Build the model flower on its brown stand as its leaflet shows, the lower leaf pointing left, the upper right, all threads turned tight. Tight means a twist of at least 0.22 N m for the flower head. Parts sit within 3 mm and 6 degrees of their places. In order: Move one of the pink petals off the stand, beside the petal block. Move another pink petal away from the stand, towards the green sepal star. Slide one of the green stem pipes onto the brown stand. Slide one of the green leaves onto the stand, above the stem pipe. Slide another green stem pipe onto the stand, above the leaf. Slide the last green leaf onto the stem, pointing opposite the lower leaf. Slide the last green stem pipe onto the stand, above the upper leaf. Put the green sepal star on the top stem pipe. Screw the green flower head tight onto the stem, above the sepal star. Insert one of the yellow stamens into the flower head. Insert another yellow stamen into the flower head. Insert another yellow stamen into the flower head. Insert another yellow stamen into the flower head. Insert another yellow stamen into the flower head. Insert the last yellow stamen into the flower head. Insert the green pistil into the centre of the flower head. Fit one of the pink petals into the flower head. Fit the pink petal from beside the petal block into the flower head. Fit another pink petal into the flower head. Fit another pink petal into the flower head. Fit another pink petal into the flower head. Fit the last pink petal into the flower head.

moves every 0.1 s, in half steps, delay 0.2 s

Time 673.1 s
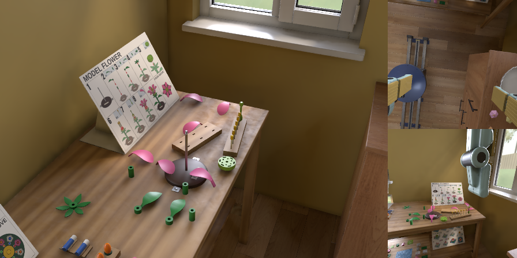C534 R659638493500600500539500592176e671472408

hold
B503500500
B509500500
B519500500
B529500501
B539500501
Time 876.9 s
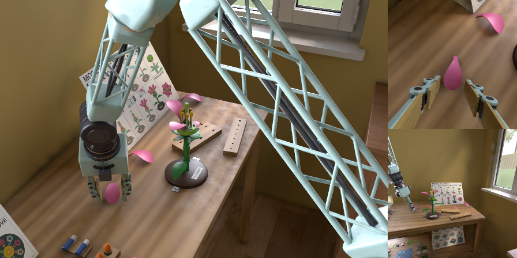C534 R443729498496595530599500513060e495546440

hold
R500500500500500500478
hold
hold
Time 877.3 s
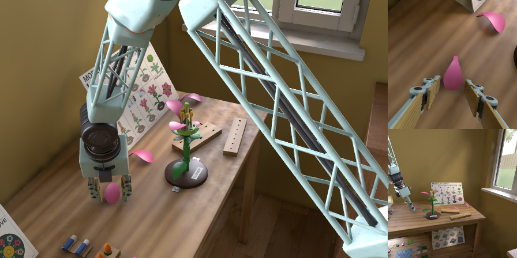C534 R443729498496595530599500513060e495546440

hold
hold
hold
hold
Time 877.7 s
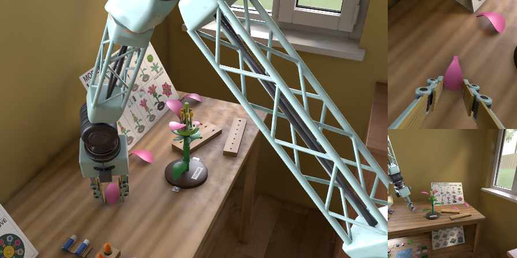C534 R443729498496595530599500513044e495546440

R500500500500500500490
hold
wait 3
R500472500
R502442500
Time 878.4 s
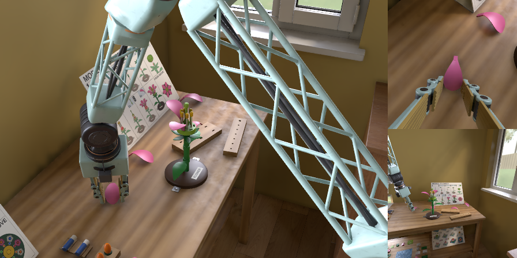C534 R443729498496595530599500513044e495546440

R513406498496498497500
R523392498493496495500
R540382494489494492500
R555384492484492489500
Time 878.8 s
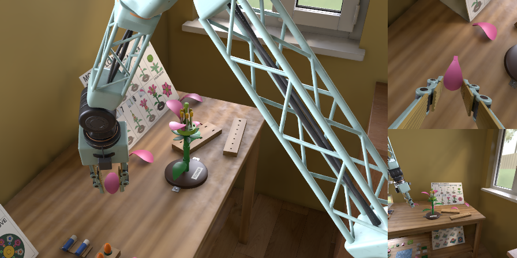C534 R445713498496595529599499514044e505536435

R573394492480488486500
R586404488474484485500
R600418487471482484500
R609428487467482483500
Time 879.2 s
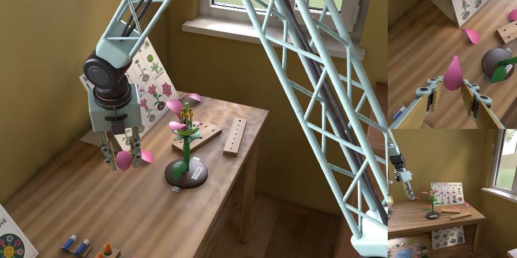C534 R459690496501598519597495523044e523523430

R613436486465480481500
R617438484465480481500
R617440484465480483500
R618440489465480483500
